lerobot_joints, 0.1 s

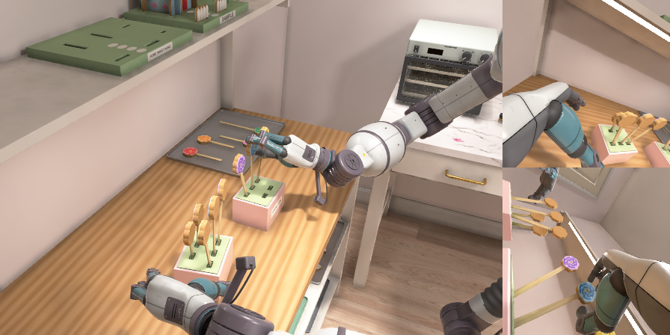R joints 39 44 -49 116 -85 -46 67, 713 -150 205, 97 -25 -1, 18 65 74, 37, tips 23 19 142, 23 97 144, 8 54 92. L joints 51 52 -27 89 100 -47 18, 778 296 162, -2 -82 -57, -100 2 0, 119, tips 21 14 152, 30 -130 154, 6 -130 154. Torso joints 489. Base. Camera 622 886 786, 7 -85 -53, -99 -11 3
{"right_j1.pos": 39.0, "right_j2.pos": 43.5, "right_j3.pos": -49.2, "right_j4.pos": 115.7, "right_j5.pos": -85.1, "right_j6.pos": -45.9, "right_j7.pos": 67.2, "right_grip.pos": 31, "right_thumb_x.pos": 22.7, "right_thumb_y.pos": 18.5, "right_thumb_z.pos": 142.4, "right_index_x.pos": 22.7, "right_index_y.pos": 97.2, "right_index_z.pos": 143.8, "right_middle_x.pos": 8.5, "right_middle_y.pos": 54.0, "right_middle_z.pos": 92.2, "left_j1.pos": 50.9, "left_j2.pos": 51.9, "left_j3.pos": -26.6, "left_j4.pos": 88.6, "left_j5.pos": 99.8, "left_j6.pos": -47.0, "left_j7.pos": 18.1, "left_grip.pos": 100, "left_thumb_x.pos": 21.4, "left_thumb_y.pos": 13.6, "left_thumb_z.pos": 151.9, "left_index_x.pos": 29.9, "left_index_y.pos": -129.7, "left_index_z.pos": 153.6, "left_middle_x.pos": 5.8, "left_middle_y.pos": -130.2, "left_middle_z.pos": 154.5, "t1.pos": 488.6, "forward.pos": 0.0, "left.pos": 0.0, "turn_left.pos": 0.0}

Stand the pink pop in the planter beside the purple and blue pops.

{"right_j1.pos": 38.4, "right_j2.pos": 43.4, "right_j3.pos": -49.2, "right_j4.pos": 116.4, "right_j5.pos": -84.8, "right_j6.pos": -46.4, "right_j7.pos": 66.5, "right_grip.pos": 31, "right_thumb_x.pos": 22.6, "right_thumb_y.pos": 18.4, "right_thumb_z.pos": 142.4, "right_index_x.pos": 22.8, "right_index_y.pos": 96.8, "right_index_z.pos": 144.0, "right_middle_x.pos": 8.5, "right_middle_y.pos": 54.4, "right_middle_z.pos": 93.0, "left_j1.pos": 50.9, "left_j2.pos": 51.9, "left_j3.pos": -26.6, "left_j4.pos": 88.6, "left_j5.pos": 99.8, "left_j6.pos": -47.0, "left_j7.pos": 18.1, "left_grip.pos": 100, "left_thumb_x.pos": 21.3, "left_thumb_y.pos": 13.5, "left_thumb_z.pos": 151.9, "left_index_x.pos": 30.0, "left_index_y.pos": -129.5, "left_index_z.pos": 153.6, "left_middle_x.pos": 5.8, "left_middle_y.pos": -130.0, "left_middle_z.pos": 154.5, "t1.pos": 488.6, "forward.pos": 0.0, "left.pos": 0.0, "turn_left.pos": 0.0}
